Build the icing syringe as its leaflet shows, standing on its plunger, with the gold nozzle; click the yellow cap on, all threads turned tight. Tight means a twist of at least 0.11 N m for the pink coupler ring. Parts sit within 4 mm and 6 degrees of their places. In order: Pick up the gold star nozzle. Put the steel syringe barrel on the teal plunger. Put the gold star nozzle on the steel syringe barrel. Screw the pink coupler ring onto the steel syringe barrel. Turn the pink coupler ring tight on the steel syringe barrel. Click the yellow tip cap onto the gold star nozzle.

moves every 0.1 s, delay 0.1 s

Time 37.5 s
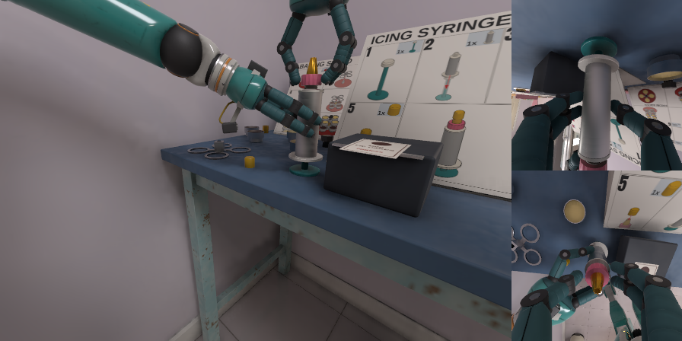C519 R523490347499600500583501444039t500471646i512527647m488528647e570443289 L522510346588547502498500600034t500526645i512474646m488475646e408455313

R500501499500453500500
R499500499500442500500
R499500498500439500500e501502500
R500500498501440500500
R501500499501439500500
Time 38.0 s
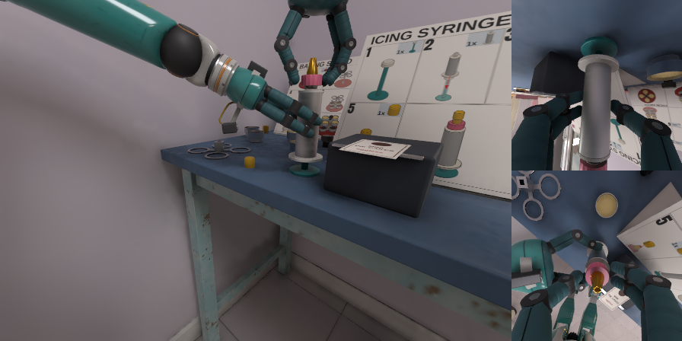C519 R523490346500600500598500520039t500471646i512527647m488528647e570444289 L522510346588547502498500600034t500526645i512474646m488475646e408455313

R502501499500439500500e503504500
R501500499500440500500
R501499500501439500500
R501500500501439500500e502500500
R502500500500440500500
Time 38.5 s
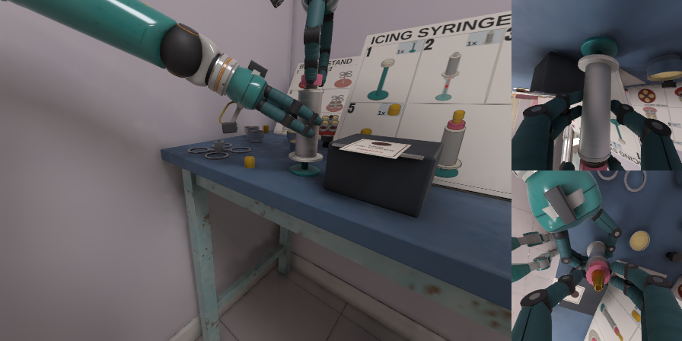C519 R524490346500600501524499597039t500471646i512527647m488528647e571446290 L522510346588547502498500600034t500526645i512474646m488475646e408455313

R502500500500440500500
R501500501500440500500
R501500501500439500500
R501500501500439500500e499500500
R500500501500439500500
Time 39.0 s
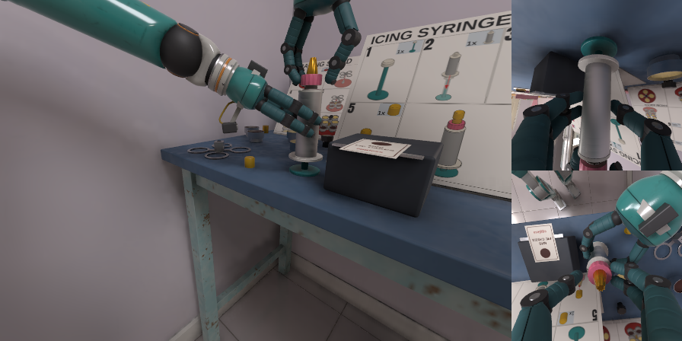C519 R524490346499600501424499565039t500471646i512528647m488528647e572448290 L522510346588547502498500600034t500526645i512474646m488475646e408455313

R500500502501440500500
R500501501501439500500
R500500501500439500500e497500501
R499500501500440500500
R498500501501440500500
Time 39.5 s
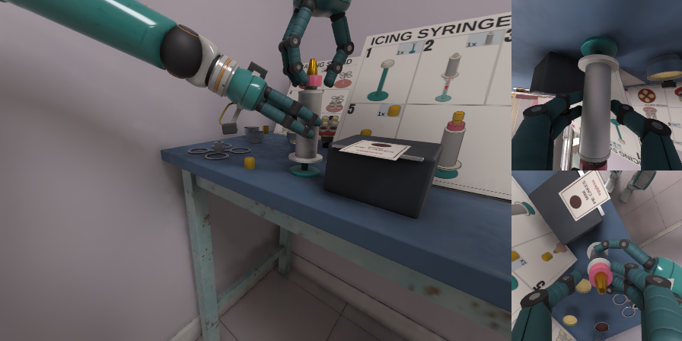C519 R525490346499600500409499459039t500471646i512528647m488528647e571449290 L522510346588547502498500600034t500526645i512474646m488475646e408455313

R499500501501440500500
R499500501500439500500e496499501
R499500501500439500500
R498499500501439500500
R498500499501444500500
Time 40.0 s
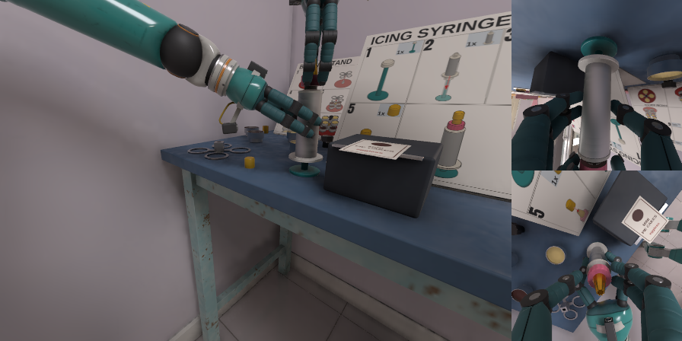C519 R524490347499600500496499400039t500471646i512528647m488528647e569449291 L522510346588547502498500600034t500526645i512474646m488475646e408455313

R499500499500465500500
R500500500500487500500
hold
R500500500500500500500
Rt500505500i500496500m500495500
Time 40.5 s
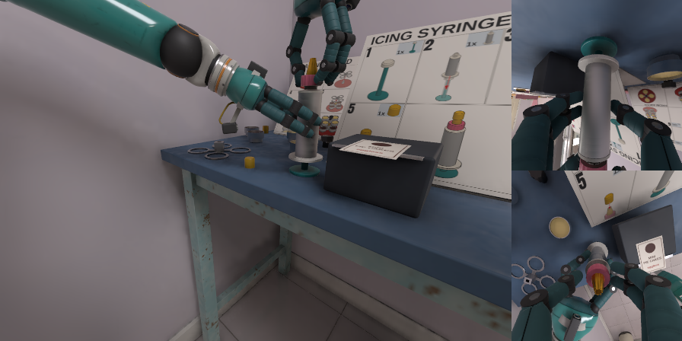C519 R524490347500600500548500413039t500471646i512528647m488528647e569450291 L522510346588547502498500600034t500526645i512474646m488475646e408455313

R499501499500501500500t500506500i500495500m500494500
R498501498500502500500t500506500i500495500m500494500
R499501499500504500500t500506500i500495500m500494500
R500500500500509500500t500501500i500495500m500494500
R500500500500528500500i500495500m500499499e500496500
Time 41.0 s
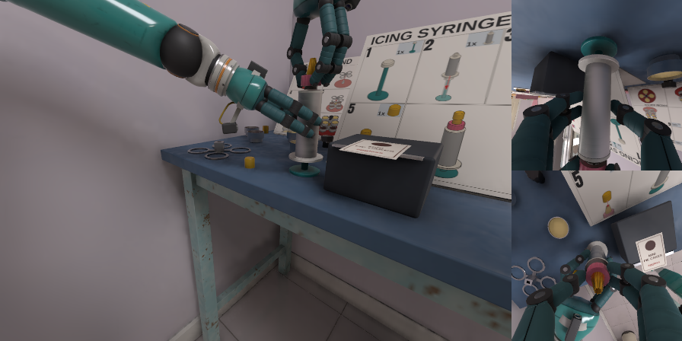C519 R523490346500600500544500410027t500477646i512522647m488522647e569451291 L522510346588547502498500600034t500526645i512474646m488475646e408455313

R501501500500548500500t500508497i500496499m500495498
R501500500500558500500t500516494i500492497m500490496
R501500500499560500500t500521492i500488495m500486495e501497499
R501500500499560500500
R501500499500560500500t500518493
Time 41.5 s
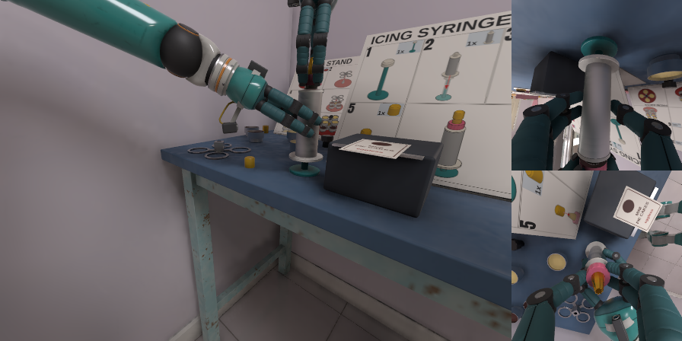C519 R523490346499600500456500410024t500479645i512521647m488520646e570449291 L522510346588547502498500600034t500526645i512474646m488475646e408455313

R501500499500560499500
R501500499499560499500e500497499
R500500499499560500500
R500500499500560500500
R500500499500560500500
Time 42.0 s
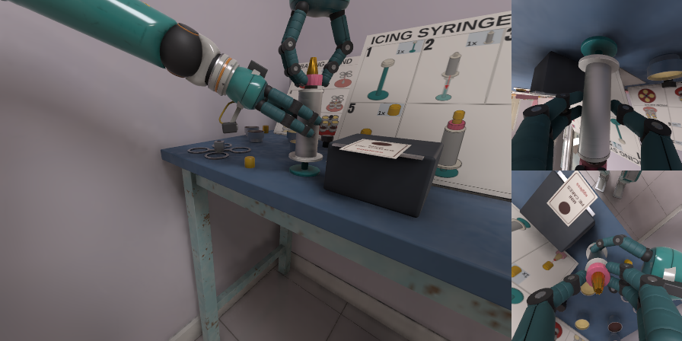C519 R524491346499600500400499499024t500479645i512521646m488520646e570448290 L522510346588547502498500600034t500526645i512474646m488475646e408455313

R500500499500560500500e500495500
R499500499499561499500
R499500499499559500500
R499501499500560500500
R500500499500560499500e500494499
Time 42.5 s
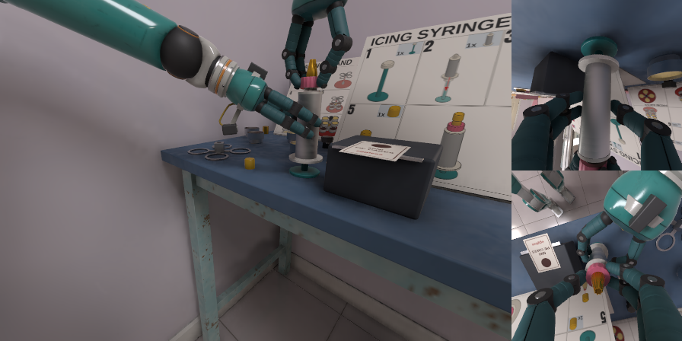C519 R523491346500600500453500588024t500479645i512521646m488520646e570448290 L522510346588547502498500600034t500526645i512474646m488475646e408455313

R499500499499560500500
R499499500500560500500
R499499501500560500500
R499500500499560500500e498497500
R499500500499560500500
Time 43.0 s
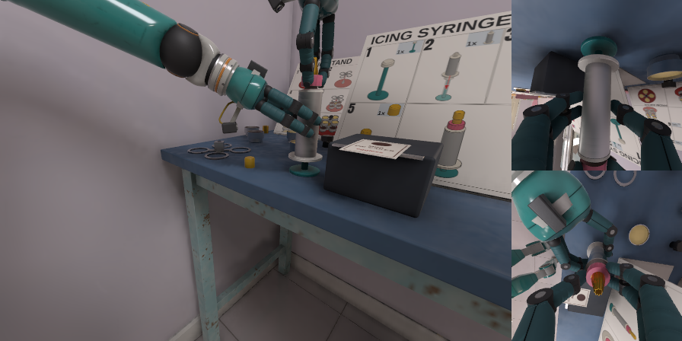C519 R523491346500600500558500581024t500479645i512521646m488520646e570446290 L522510346588547502498500600034t500526645i512474646m488475646e408455313

R499499500500559500500
R499500501500560500500e498494500
R500500501500560500500
R500500501499560500500
R500500501499555500500
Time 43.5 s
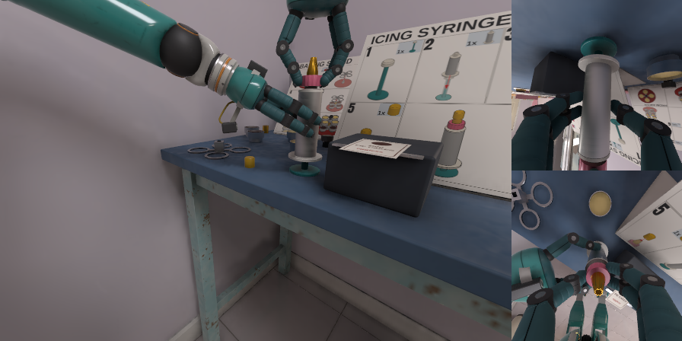C519 R523491346499600500599501484024t500479645i512521646m488520646e570444289 L522510346588547502498500600034t500526645i512474646m488475646e408455313

R500500500500535499500
R500499500500514500500
hold
R500500500500500500500
R500500500t500513496i500490497m500490497
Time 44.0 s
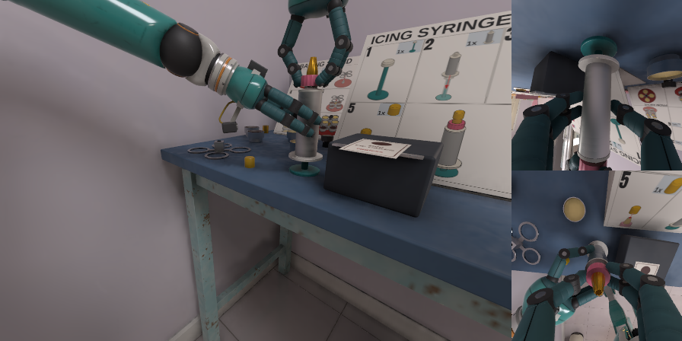C519 R523491346499600499583500445024t500479645i512521646m488520646e569444289 L522510346588547502498500600034t500526645i512474646m488475646e408455313

Rt500505499i500497499m500496499
Rt500499500i500501500m500501500
Rt500498500i500502500m500502500
Rt500497500i500503500m500503500
Rt500497500i500504500m500504500
Rt500495499i500505500m500505500
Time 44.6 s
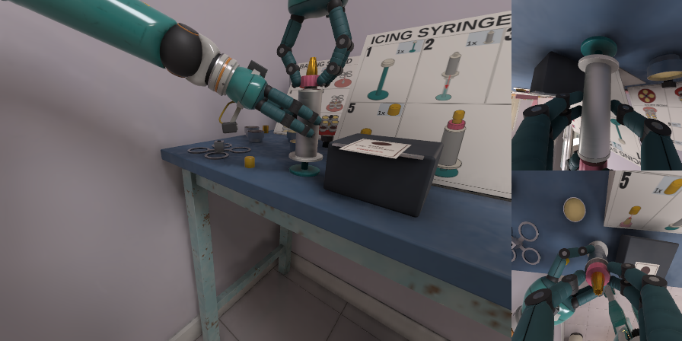C519 R523491346500600500584500445031t500476646i512523646m488523647e569443289 L522510346588547502498500600034t500526645i512474646m488475646e408455313

Ri500503500
Rt500498500
hold
R500500500500496500500
R500500500500475500500e501499499
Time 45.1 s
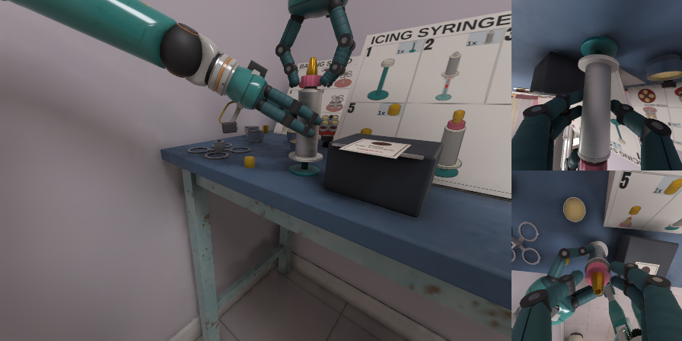C519 R523491346500600500584500446038t500472646i512527647m488527647e569443289 L522510346588547502498500600034t500526645i512474646m488475646e408455313

R500500499500453501500
R500500499501442501500
R500500499501439501500
R500500499500440500500e500501500
R500500499500439500500
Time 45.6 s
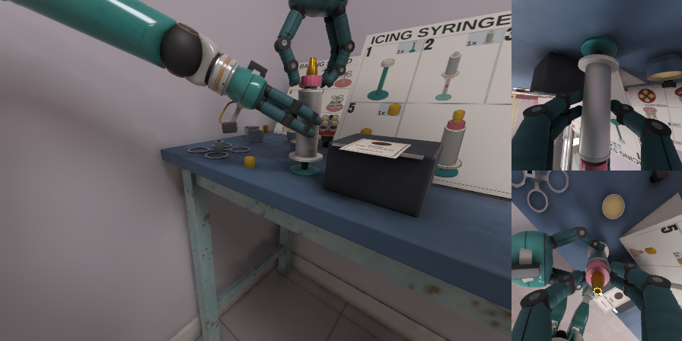C519 R523491346499600500595501532038t500472646i512527647m488527647e570445290 L522510346588547502498500600034t500526645i512474646m488475646e408455313

R500500499501440501500
R501501499501440501500
R501500500500440501500e501500499
R501500500500439500500
R500499500501439500500
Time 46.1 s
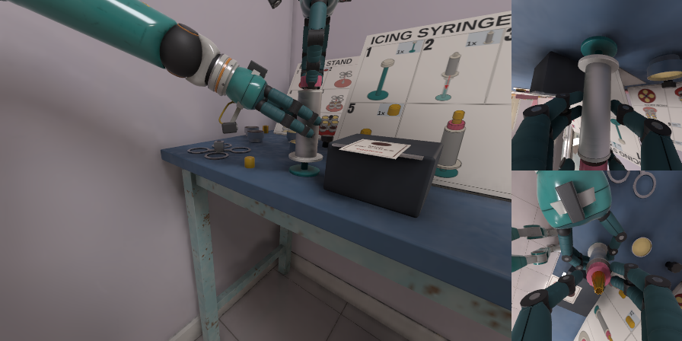C519 R523491345499600499513501599038t500472646i512527647m488528647e571447290 L522510346588547502498500600034t500526645i512474646m488475646e408455313

R501501500501439501500
R501500501500440501500
R501500501500440500500e497500501
R500500501501440500500
R501499501501439501500
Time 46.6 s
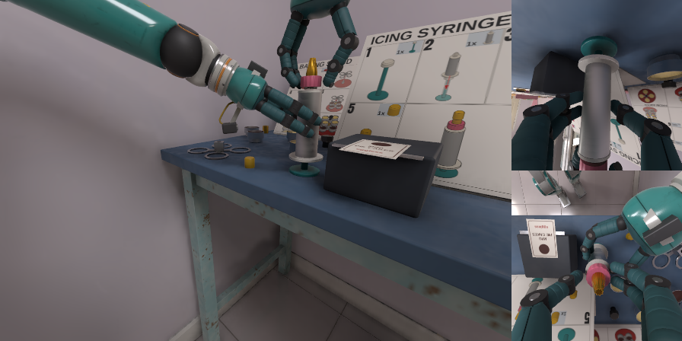C519 R523491346499600499416500555038t500472646i512527647m488528647e570448290 L522510346588547502498500600034t500526645i512474646m488475646e408455313

R501499501500439501500
R500500501500439500500e497500500
R499501501501440500500
R499500501501439501500
R499501500500439501500
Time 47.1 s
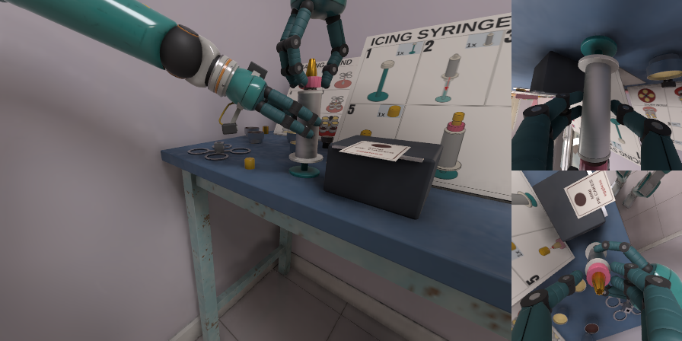C519 R524491346499600499414499449038t500472646i512527647m488528647e570449290 L522510346588547502498500600034t500526645i512474646m488475646e408455313

R499500500501440500500e500500500
R499500500501440500500
R499499500501439500500
R499499500500439501500e499499500
R500501500500444501500
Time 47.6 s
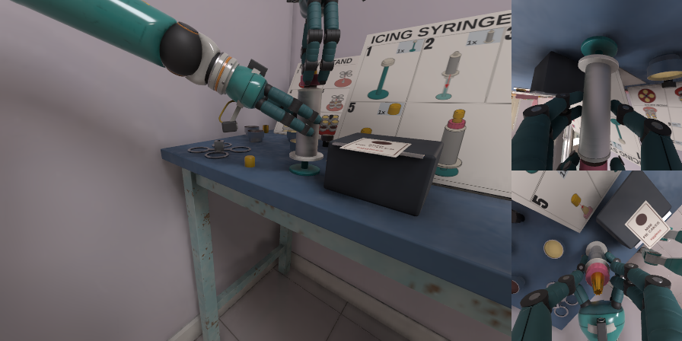C519 R523490346500600500509500400038t500472646i512527647m488528647e569450291 L522509346588547502498500600034t500526645i512474646m488475646e408454313

R500500500501465500500
R500501500500486500500
R500500500
hold
Rt500505500i500496500m500496500
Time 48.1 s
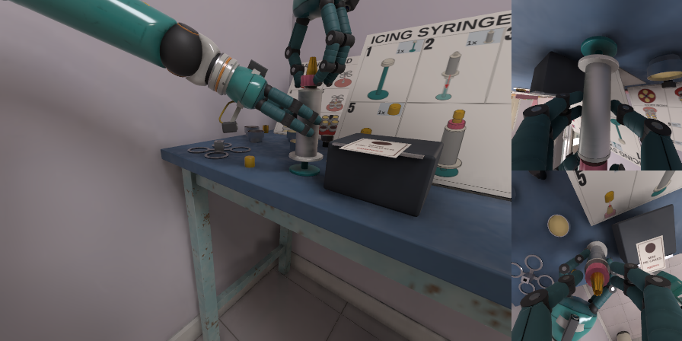C519 R523491346500600499550499413038t500472646i512527647m488528647e569450291 L522509346588547502498500600034t500526645i512474646m488475646e408455313

R499499500501502500500i500495500m500495500
R499499500500503500500t500506500i500495500m500495500
R500500500500504500500t500505500i500495500m500495500
R500500500500508500500t500503500i500495500m500495500
R500500501500527500500t500500499i500500499m500495500
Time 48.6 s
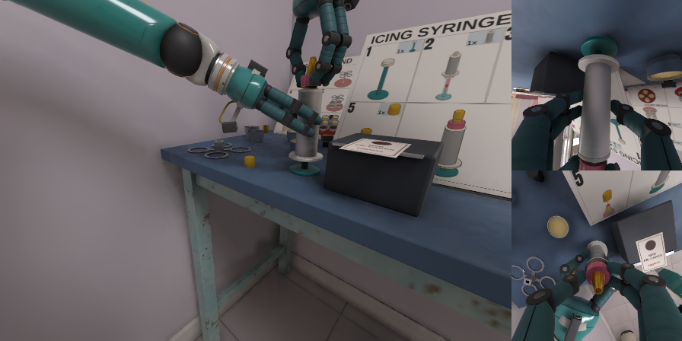C519 R523490346500600500545500411027t500477646i512522647m488522647e569450291 L522509346588547502498500600034t500526645i512474646m488475646e408454313

R500500501500548499500t500505498i500497499m500498499
R501501500500558499500t500512496i500493498m500494498e500496500
R501500499500560499500t500518494i500487497m500489496
R501500499500560499500t500519493i500486495m500487495
R501500500499560500500
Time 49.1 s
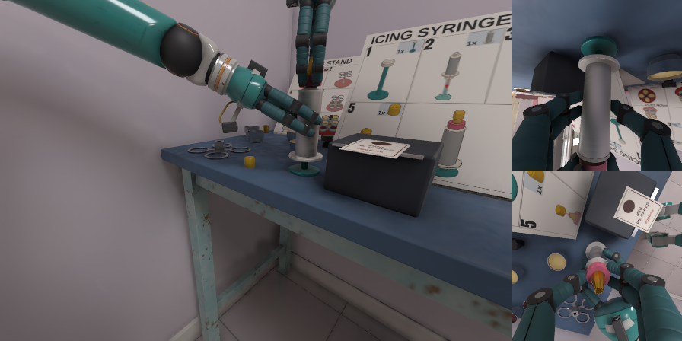C519 R523490346500600500457500410024t500479645i512521647m488520647e569449291 L522510346588547502498500600034t500526645i512474646m488475646e408455313

R501500500500561500500i500486495e502498499
R500500499500560499500
R500500498500560499500
R500500499499560500500e501497499
R500500499499560500500
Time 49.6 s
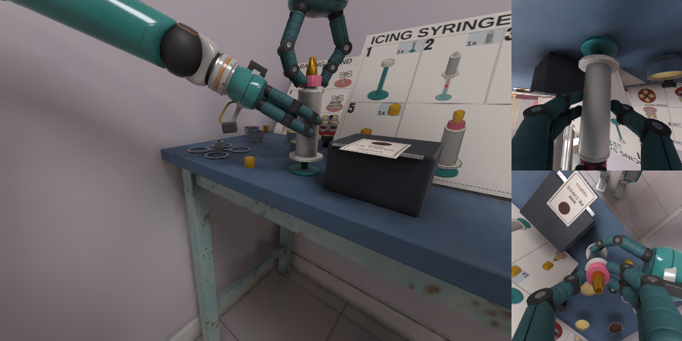C519 R523491346500600499400500498024t500479645i512521646m488520646e569449291 L522510346588547502498500600034t500526645i512474646m488475646e408455313

R500500499500560499500
R499500499500560499500
R500500499500561499500e501497499
R500500499499561500500
R499500500500559500500
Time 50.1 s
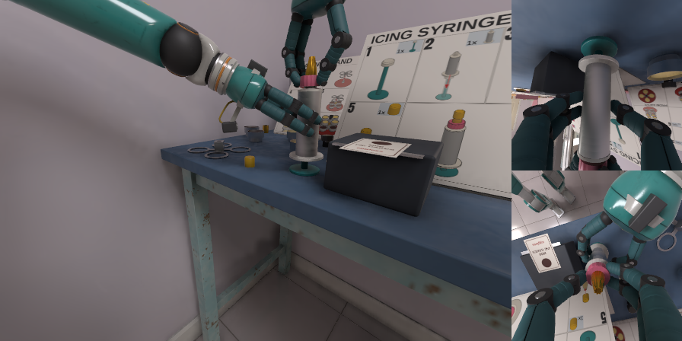C519 R523491346500600499453501588024t500479645i512521646m488520646e570448290 L522509346588547502498500600034t500526645i512474646m488475646e408454313

R499500500500560499500e500497499
R499500500499560499500
R499500500499560500500
R499500500500560499500e499494499
R499500500500560499500
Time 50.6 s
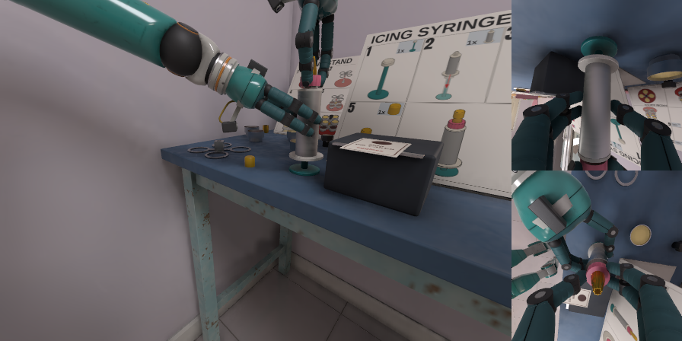C519 R523491346499600499558501581024t500479645i512521646m488520646e570447290 L522509346588547502498500600034t500526645i512474646m488475646e408454313

R499499500500560500500
R500501501499560500500
R500499501499560499500e498496499
R499499501500559499500
R500500501500555499500
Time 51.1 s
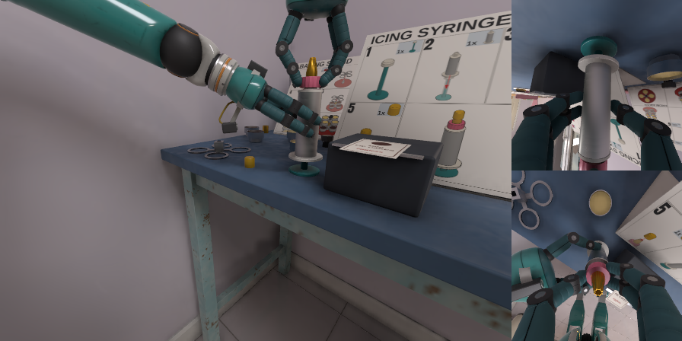C519 R523491346500600499599500484024t500479645i512521646m488520646e569444290 L522510346588547502498500600034t500526645i512474646m488475646e408454313

R500499500500536500500
hold
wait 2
Rt500509497i500493498m500494498
Rt500499500i500499500m500499500
Rt500498500i500501500m500501500
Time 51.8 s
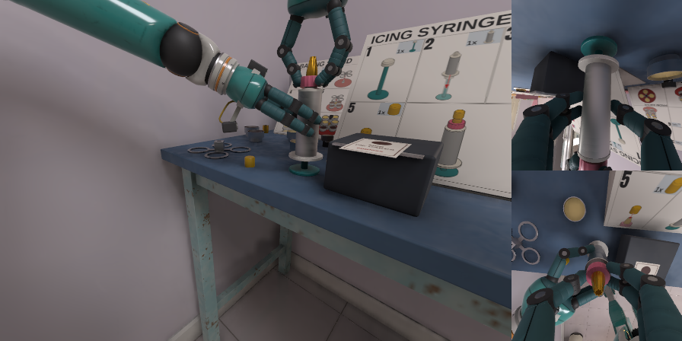C519 R523491346500600499584500445025t500479645i512521646m488520646e569444290 L522509346588547502498500600034t500526645i512474646m488475646e408454313

Rt500498500i500503500m500503500
Rt500497500i500504500m500504500
Rt500495500i500506500m500505500
Ri500504500
Ri500502500m500503500
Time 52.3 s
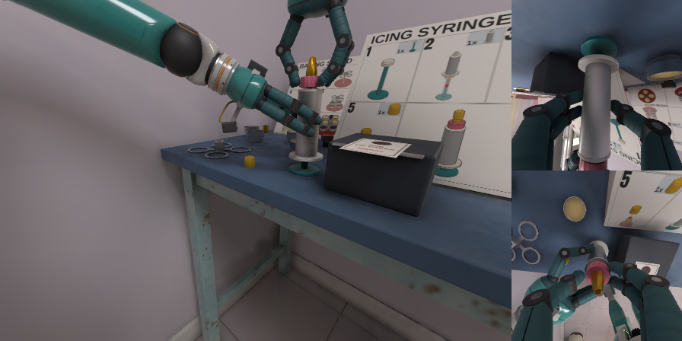C519 R523491346499600499584500445036t500473646i512526647m488525646e569444290 L522509346588547502498500600034t500526645i512474646m488475646e408454313

hold
hold
R500500500500488500500e500497499
R500500500500465500500
R500500500500449501500
R500502499500444501500
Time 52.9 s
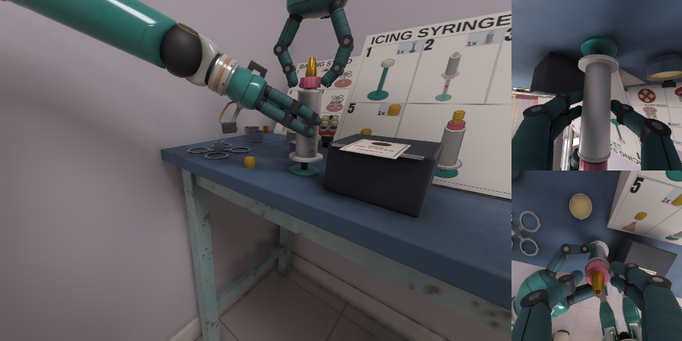C519 R523491346500600499594500466039t500471646i512527647m488527646e569444289 L522510346588547502498500600034t500526645i512474646m488475646e408455313

R500500499500443501500e501501500
R501500499500443500500
R501499499501442500500
R500500499500443501500
R501500500500444501500
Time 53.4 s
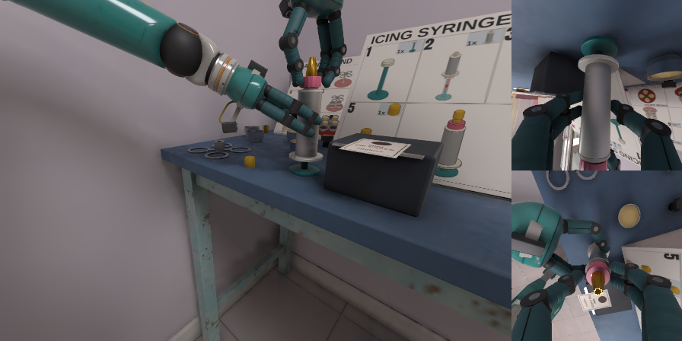C519 R523491346500600499576500565039t500471646i512527647m488527646e570446290 L522510346588547502498500600034t500526645i512474646m488475646e408455313

R501500500500443501500e502501499
R501500500500442500500
R500500500500443500500
R500501500500443501500
R501500500500443501500e501500500
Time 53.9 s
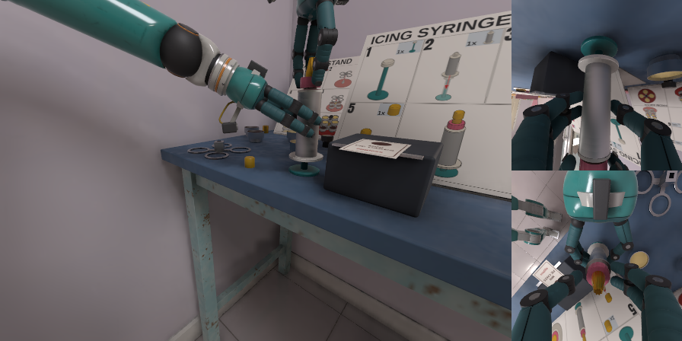C519 R523491346500600499482501598039t500471646i512527647m488527646e570447290 L522510346588547502498500600034t500526645i512474646m488475646e408455313

R501500500500443501500
R500499501501443501500
R501501501501443500500
R500500501500443500500e498499500
R500500501500443500500
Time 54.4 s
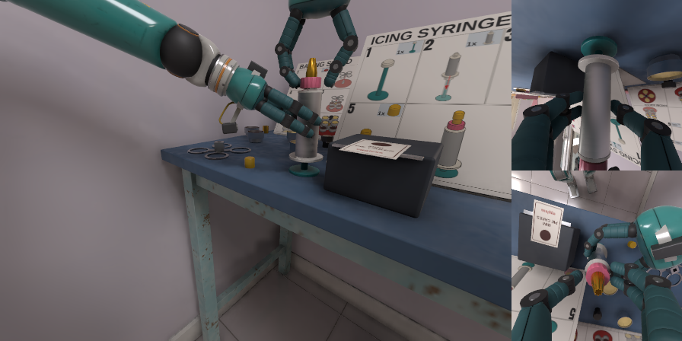C519 R523491346500600500406500533039t500471646i512527647m488527646e570449290 L522510346588547502498500600034t500526645i512474646m488475646e408455313

R500499501500443501500
R500501500500443501500
R500500500500442500500
R499500501501455500500
R499500501500478500500
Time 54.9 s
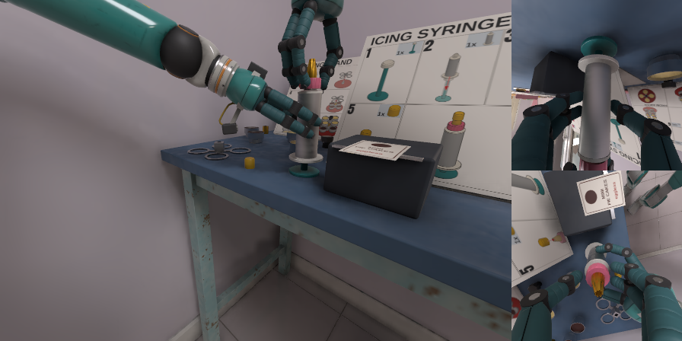C519 R523491346500600499424499435039t500471646i512527647m488527646e570450291 L522510346588547502498500600034t500526645i512474646m488475646e408455313

R499500500500494500500
hold
hold
R501501500500501500500t500506500i500495500m500495500
R500501501500503500500
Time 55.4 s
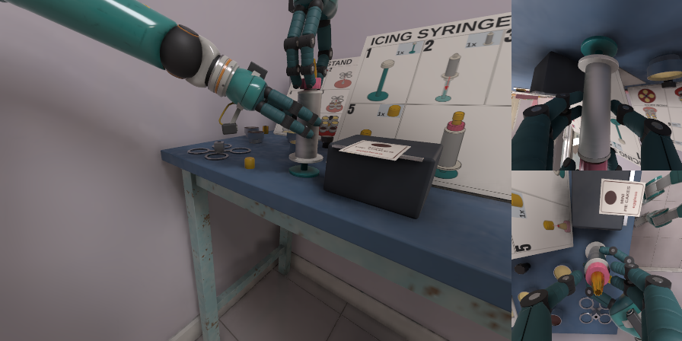C519 R523491346500600500439500421039t500472646i512527647m488527646e569451291 L522510346588547502498500600034t500526645i512474646m488475646e408455313

R500501501500504500500t500506500i500495500e501498499
R500500500500508500500t500506500i500495500m500495500e501496499
R501500499500527500500t500501500i500499500
R500499499500546500500t500502499m500499500
R501501499500554500500t500508497i500494498m500496498
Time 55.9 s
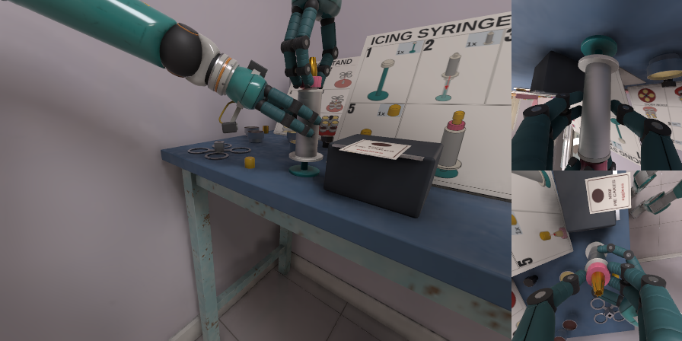C519 R523491346500600500418500442028t500477646i512523647m488522647e570449291 L522510346588547502498500600034t500526645i512474646m488475646e408455313

R500500499500555499500t500515495i500489497m500491497e501498499
R500500499500556499500t500519493i500486496m500487496
R500499499500557500500e500495500
R500500499500557500500m500487496
R500500500500555500500i500486495
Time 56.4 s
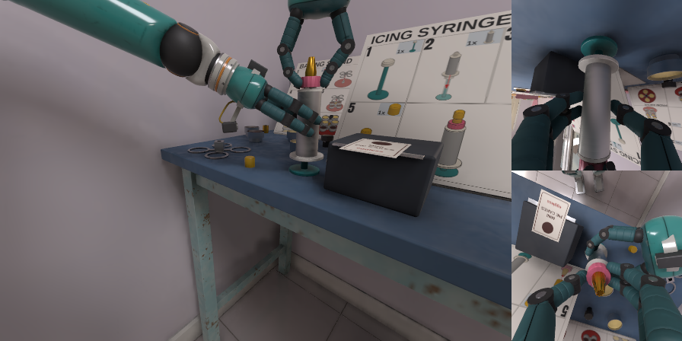C519 R523491346500600500408500540025t500480645i512522647m488521646e570448290 L522509346588547502498500600034t500526645i512474646m488475646e408455313

R499500500500545500500
R499500500500535500500
R499500499500529500500e499495500
R500500499500528500500
R500500500500528499500
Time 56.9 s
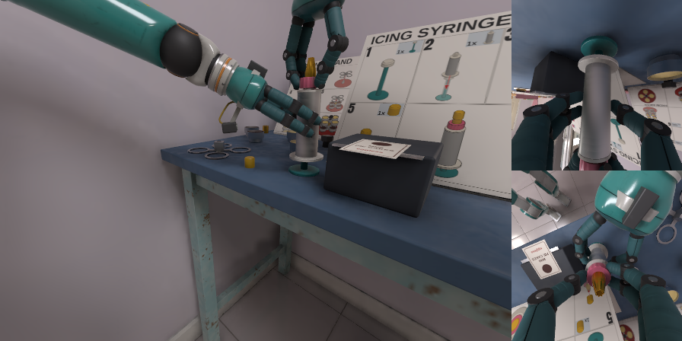C519 R523492346500600500458500591024t500480645i512521646m488521646e570448290 L522510346588547501498500600034t500526645i512474646m488475646e408455313

R500500500499528499500
R499499500500528500500
R500500500500527500500
R501500500500495500500 L500500500500500500500
hold
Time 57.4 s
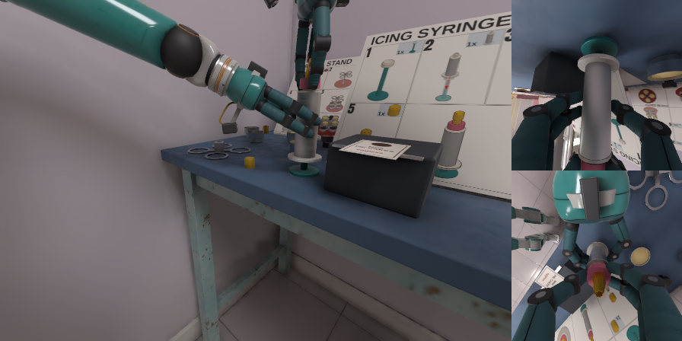C519 R523492346501600500503500600025t500480645i512521646m488521646e570448290 L522510346588547501499500600033t500526645i512475646m488476646e408455313

hold
hold
hold
R500500500500508500500
R499500500500516500500
R499500500500519500500
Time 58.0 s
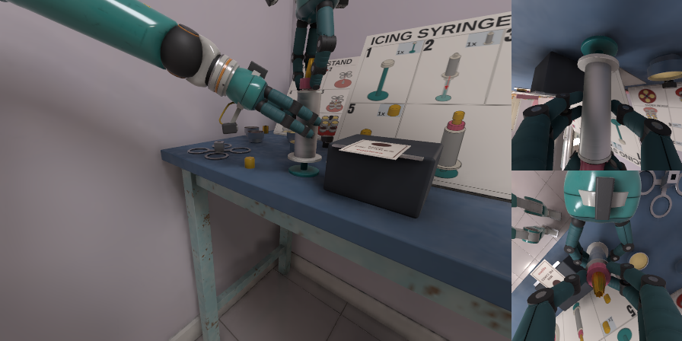C519 R523492346501600500493500600024t500480645i512521646m488521646e570448290 L522510346588547501499500600033t500526645i512474646m488476646e408455313

R500500500499518500500
R500500500500498500500 L500500500500500500500
hold
hold
R500500500500501500500
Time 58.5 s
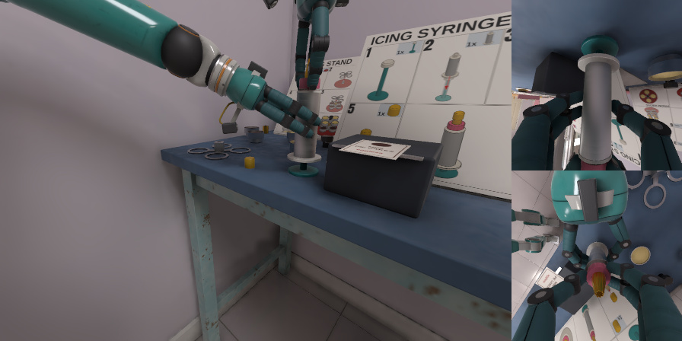C519 R523492346500600500504500600024t500480645i512521646m488521646e570448290 L522510346588547500500500600033t500526646i512475646m488477646e408455313

hold
hold
R500500500500503500500
R500500500500507500500
R500500500500508500500
R500500500500508500500
